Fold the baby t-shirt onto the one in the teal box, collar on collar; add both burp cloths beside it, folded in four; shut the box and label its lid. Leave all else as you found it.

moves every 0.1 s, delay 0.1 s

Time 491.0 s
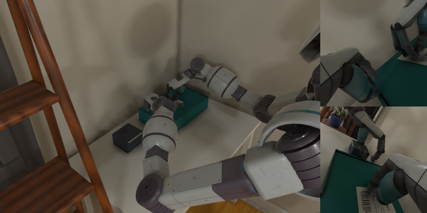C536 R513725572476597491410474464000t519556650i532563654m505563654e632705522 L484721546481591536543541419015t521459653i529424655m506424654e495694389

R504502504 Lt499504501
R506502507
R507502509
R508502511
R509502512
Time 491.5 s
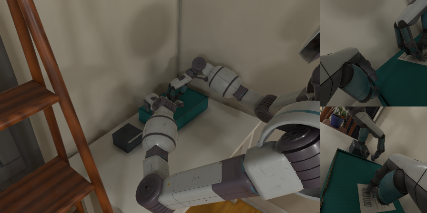C536 R516725574476597491410474464000t519556650i532563654m505563654e634705523 L484721546481591536543541419016t521460653i529424655m506424654e495694389

R509502512
R508502511 Lt500504501
R507502510
R505502508 Lt500505501
R504502505
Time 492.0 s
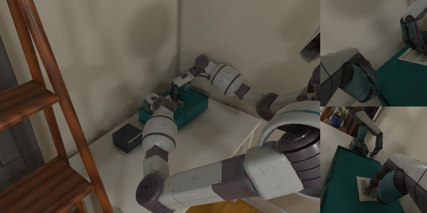C536 R521725579476597490410474464000t519556650i532563654m505563654e636703525 L484720546481591536543541419016t521460653i529424655m506424654e495694389

R505503501
R506503498
R508503495 Lt499505500
R510503493
R508503494
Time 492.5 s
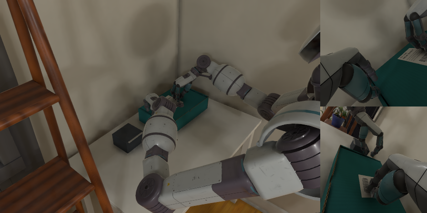C536 R524725578476597491410474464000t519556650i532563654m505563654e639704524 L484721546481591536543541419016t522460653i529424655m506424654e495694389

R505503496
R501503497
R499502497
R497502496
R495502495 Lt500504502
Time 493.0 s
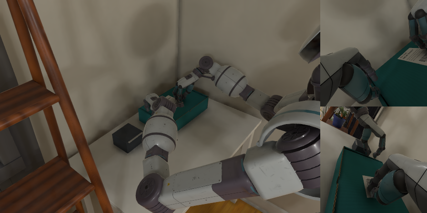C536 R526726576476597491410474464000t519556650i532563654m505563654e642706523 L484721546481591536543541419016t521460653i529424655m506424654e495694389

R494502493
R493502492
R492502491
R491502491
R490502490
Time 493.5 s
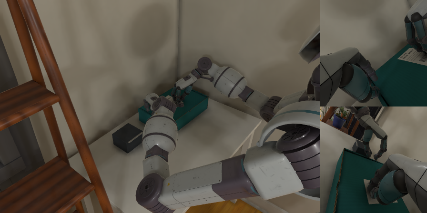C536 R523726573476597491410474464000t519556650i532563654m505563654e641707522 L484720546481591536543541419016t521460653i529424655m506424654e495694389

R490502489
R491502490
R493502493
R496502496
hold
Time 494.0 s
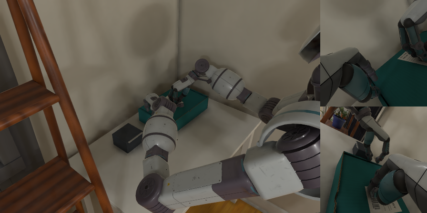C536 R519726568476597491410474464000t519556650i532563654m505563654e638708520 L484720546481591536543541419016t521460653i529424655m506424654e495694389

hold
Lt499505500
Lt499506500i500499500m500499500
R499500500t504509497i498491496m501497498 L499501500
R499496500t503500501i499498499m501501499 L500497500t499508501i500498500m500498500
R499492500t503490503i500507501m501508500 L500492499e495495500
R500488500t503493502i499504500m500504500 L500488498t500507501i500498500m500498500e494493499
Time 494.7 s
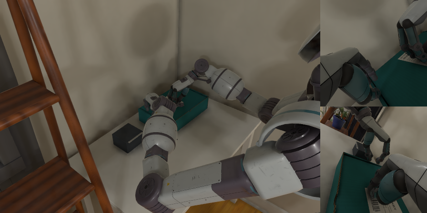C536 R518724568476597490410474464000t519554651i531565655m506567654e638708521 L484719546481591536543540419024t520466654i529422655m506422654e494694389

R500487500t502491502i499506500m500505500 L501487497t501500500i500498500m500498500
R500486500t500496501i499503500m500501500 L502489497t501497500i500498500m500498500
R501489500500501500500t500495500i499505500m500504500 L502490497t501499500i500497500m500496500
R501489500500503500500t500498500i500502500m500502500 L501490496t500499500i500498500m500498500
R501489499500505500500t500495500i500504500m500505500 L501491495500500501500t500503500i500496500m500496500
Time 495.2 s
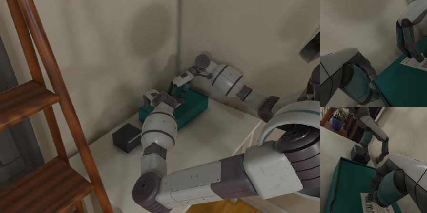C536 R519717568476597491409474466008t521544653i530572654m506572654e638707522 L485713544481591536543541419028t521466654i530418655m505418654e492691388

R502489498500506500500t500498500i500502500m500502500 L502491493501499501500t500500499i500499500m500499500
R504490498500506500500t500495500i500505500m500504500 L504491492t500503500i500497500m500497500
R505489499500506500500t500498500i500502500m500502500 L504492491t500501500i500499500m501500500
R505489499500506500500t500495500i500504500m500505500 L505492491t500504500i500496500m500496500
R506490499500506500500t500498500i500502500m500502500 L505492489501499500500t500501500i500499500m500499500
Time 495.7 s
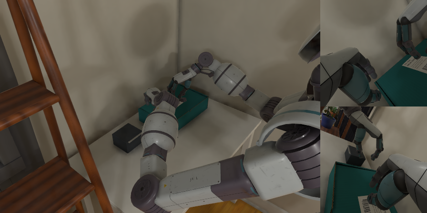C536 R520712567475597494407474475017t521540653i530577654m506577654e641708521 L486708540480591537543542420033t521469653i530415655m506415655e491691385

R507490498500505501500t501495500i500505500m500504500 L505492488t500504500i500497500m500496500
R508490497500505500500t501498500i500502500m500502500 L505493487t500501500i500499500m500499500e496498488
R509490497500506500500t500495500i500504500m500505500 L505492486500500501500t500504500i500496500m500496500e496497488
R509491497500506500500t500498500i500502500m500502500 L506493485501500501500t500501500i500499500m500499500e498499487
R510492497500505500500t500495500i500505500m500504500 L506495484t500504500i500497500m500497500
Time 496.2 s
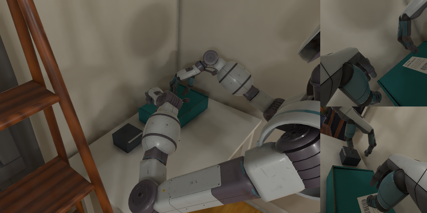C536 R525706566474597497404474486029t521533653i530582654m505583654e647710520 L489704533479590539543544421042t521473653i530411655m506410655e490691378

R510491497500505500500t500498500i500502500m500502500 L507494483500499500500t500501500i500499500m500499500
R511491497500506500500t500495500i500504500m500505500 L507495482500499500500t500504500i500496500m500497500
R511492497499506500500t500498500i500502500m500502500 L507496482t500501500i500499500m500499500
R509493497500504500500t500496500i500505500m500504500 L506497485500500501500t501504500i500497500m500497500
R507495498500503500500t500493500i500507500m500506500 L505497489t501506500i500494500m500494500
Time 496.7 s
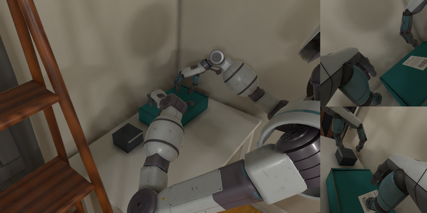C536 R530701564474596499404474495038t521529653i530587654m505587654e651711519 L492701524478589539544545422048t521476653i530408655m506408655e489692372

Rt500490500i500509500m500509500 L503500494500500500500t500509500i500491500m500491500
R501500500t500491500i500508500m500508500 Lt500509500i500491500m500491500
hold
hold
R501499498500501500500 L502499498t500501500i500500499m500501500
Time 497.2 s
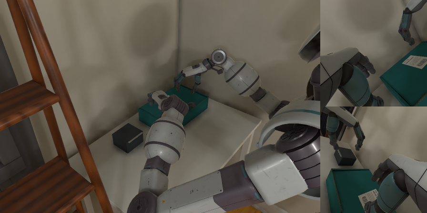C536 R531700564474597499404474497060t521518653i530598654m505598654e653711518 L492701522478589539544545422070t521487653i530397655m506397655e489692369

R503498495500502501500i500501500m500501500 L504497495500499500500m500500499
R505497491500503501500t500496500i500504500m500504500 L506496492t500504500i500497500m500496500
R506496489500503502500t500499500i500501500m500501500 L507496491501499500500t500501500i500499500m500498500e499500494
R506495488501504502500t500496500i500503500m500503500 L508495490t500503500i500496500m500496500e499499493
R506495488500504502500t500499500i500501500m500501500 L508495490500499501500i500498500m500499500e500500494
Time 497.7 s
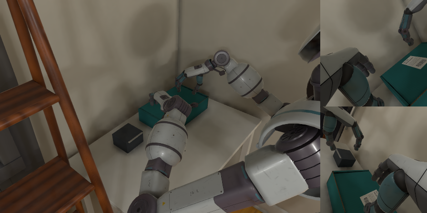C536 R533699560472596501404472501064t521516653i530600654m505600654e655713516 L495699519477589540545546423074t521489653i530396654m506395654e489693367

R506494489500504502500t500496500i500504500m500505500 L508495490500499501500t500505500i500495500m500496500e501501494
R507496488500504502500t501499500i500501500m501501500 L509496490500499500500t500502500i500499500m500499500e501502494
R506496488500504502500t501496500i500504500m501504500 L508496490500499500500t500504500i500496500m500496500e501502494
R506495488500503502500t500499500i500501500m500501500 L508495490t500502500i500498500m500498500e501501495
R506496489500503502500t500496500i500504500m500504500 L508495490500499500500t500505500i500495500m500495500e501501495
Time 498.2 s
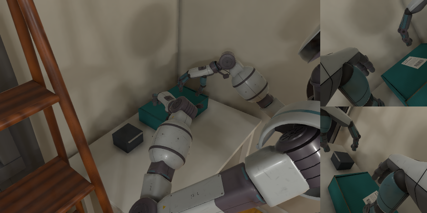C536 R536696554468595503406468508072t522512653i530604654m506604654e659717511 L499696513476588540546547425083t521494653i530390654m506390654e490693364

R506496488500504501500t500499500i500501500m500501500 L508495490t500502500i500499500m500498500e501501495
R506496488500504501500t500496500i500504500m500504500 L508495490501499501500t500504500i500496500m500496500e501501495
R506495488501504502500t500499500i500501500m500501500 L508495490t500502500i500498500m500498500e501501495
R506496488500504502500t500496500i500504500m500504500 L508496489500499500500t500505500i500495500m500495500e501501495
R506495488500504502500t500499500i500501500m500501500 L509495490500499500500t500502500i500498500m500498500e501501496
